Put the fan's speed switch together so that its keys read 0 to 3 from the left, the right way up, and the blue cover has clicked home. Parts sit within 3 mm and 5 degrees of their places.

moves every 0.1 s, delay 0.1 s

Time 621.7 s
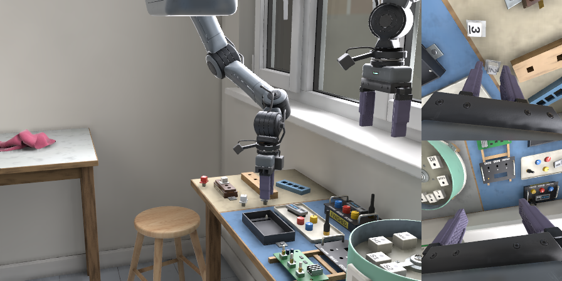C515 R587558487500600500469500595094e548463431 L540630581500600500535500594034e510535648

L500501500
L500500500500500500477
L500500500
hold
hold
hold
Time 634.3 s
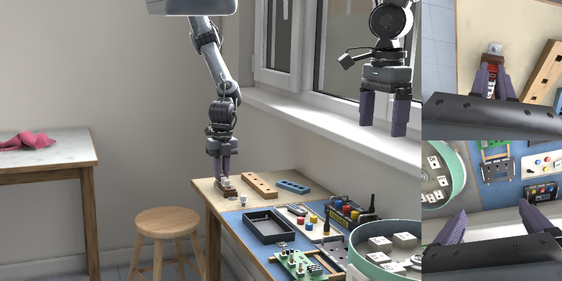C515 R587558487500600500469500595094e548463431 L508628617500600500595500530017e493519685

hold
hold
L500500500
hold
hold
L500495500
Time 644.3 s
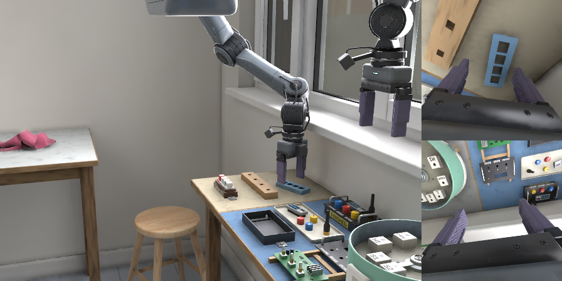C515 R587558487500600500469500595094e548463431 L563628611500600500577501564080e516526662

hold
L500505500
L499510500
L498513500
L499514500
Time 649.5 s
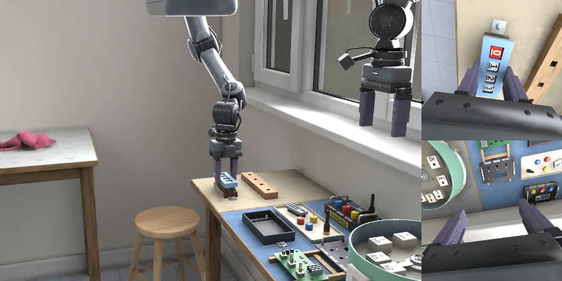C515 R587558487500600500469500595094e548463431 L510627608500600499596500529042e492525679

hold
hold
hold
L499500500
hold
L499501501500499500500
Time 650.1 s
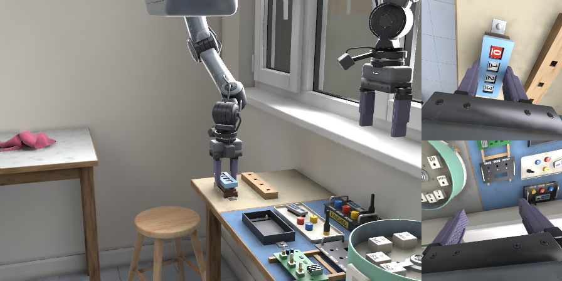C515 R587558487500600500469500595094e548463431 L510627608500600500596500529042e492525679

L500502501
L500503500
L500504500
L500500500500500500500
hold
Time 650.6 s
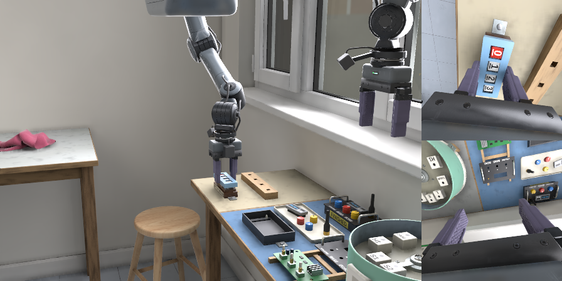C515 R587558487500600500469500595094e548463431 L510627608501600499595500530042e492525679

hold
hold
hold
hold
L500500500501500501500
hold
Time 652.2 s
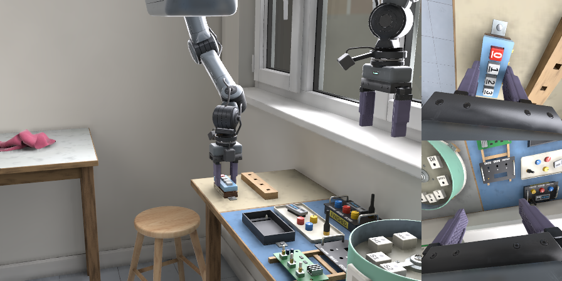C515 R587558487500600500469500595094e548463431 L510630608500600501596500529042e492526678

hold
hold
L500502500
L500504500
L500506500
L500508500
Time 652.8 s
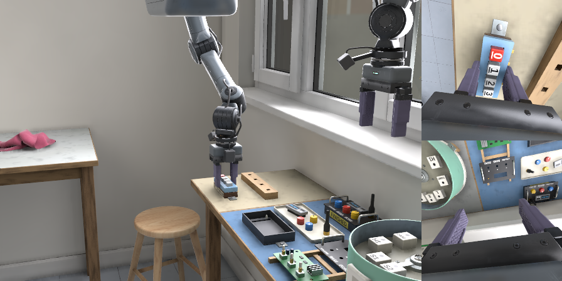C515 R587558487500600500469500595094e548463431 L510631608500600500596500529042e492526677

L500509500
L500509500
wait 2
L500506500
L500503500
L500501500
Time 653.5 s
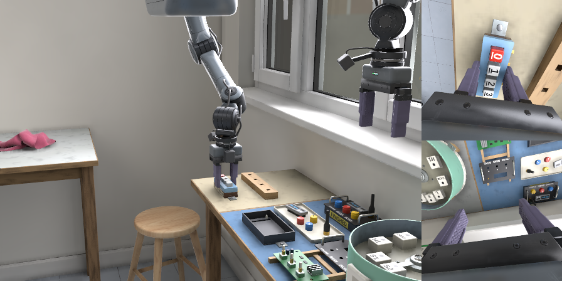C515 R587558487500600500469500595094e548463431 L510631608499600500596500529042e492526677

L500500500
hold
hold
L500499500501500500522
hold
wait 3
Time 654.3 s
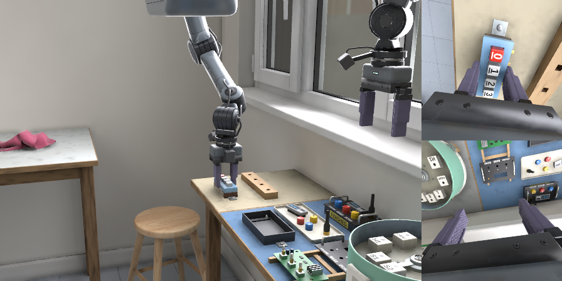C515 R587558487500600500469500595094e548463431 L510631608499600500596500529042e492527677

L500500500
hold
hold
L500497500
L500492500
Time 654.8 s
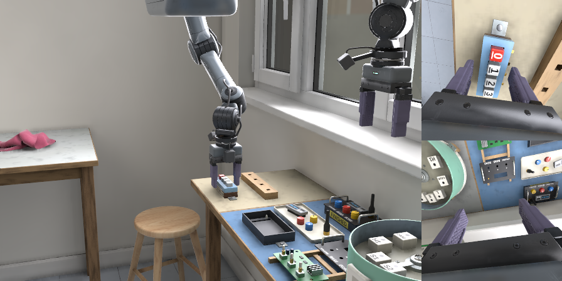C515 R587558487500600500469500595094e548463431 L510631608499600501596500529064e492527677

L500480500
L500464500
L500454500e497495506
L500452499e502499501
L501460500e507501498
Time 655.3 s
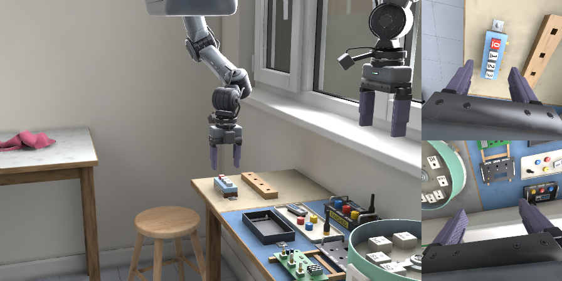C515 R587558487500600500469500595094e548463431 L510613608500600501596500529064e490525680

L500475500e511500498
L500488500e510499498
L500496500e505500499
Le502501500
hold
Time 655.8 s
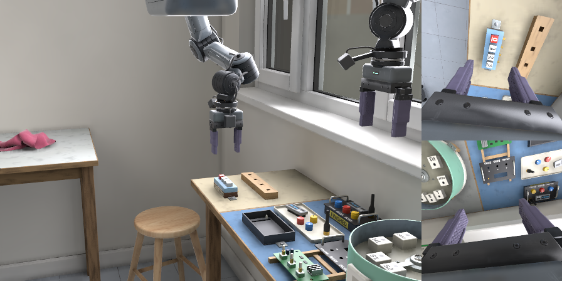C515 R587558487500600500469500595094e548463431 L510603608500600501596500529064e494524679

hold
hold
hold
hold
hold
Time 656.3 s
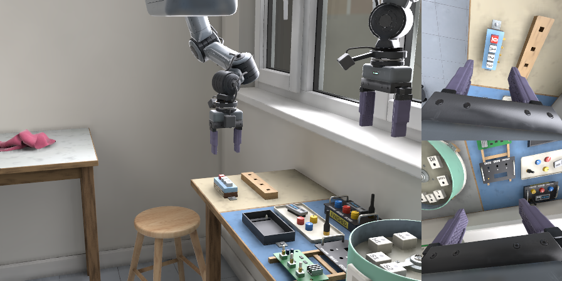C515 R587558487500600500469500595094e548463431 L510603608500600501596500529064e494524679

hold
hold
hold
hold
hold
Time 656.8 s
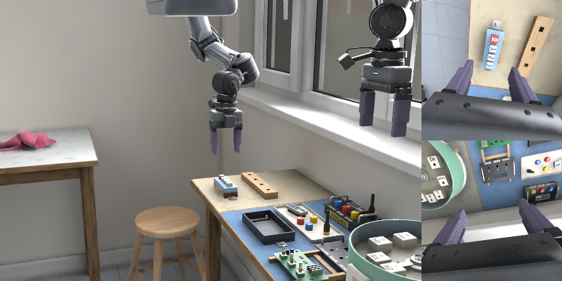C515 R587558487500600500469500595094e548463431 L510603608500600501596500529064e494524679

done
